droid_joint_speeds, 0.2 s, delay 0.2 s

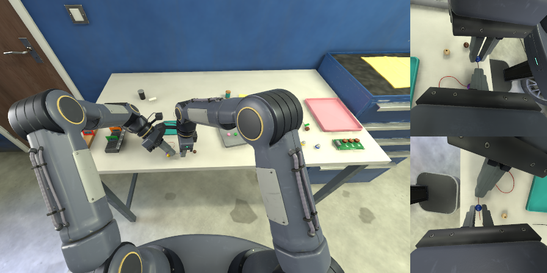R joints -37 57 -7 77 -2 54 111, 481 106 39, -4 17 -98, 97 22 0, 15. L joints 8 46 -5 85 25 71 70, 479 151 38, -24 -67 -70, -96 7 26, 0. Torso joints 493. Camera 51 3 653, 64 1 -76, 2 -100 0

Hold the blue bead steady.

[0.00, 0.00, 0.00, 0.00, 0.00, 0.00, 0.00, 0.92, -0.10, -0.10, -0.05, 0.17, 0.06, -0.23, 0.21, 1.00, 0.000]
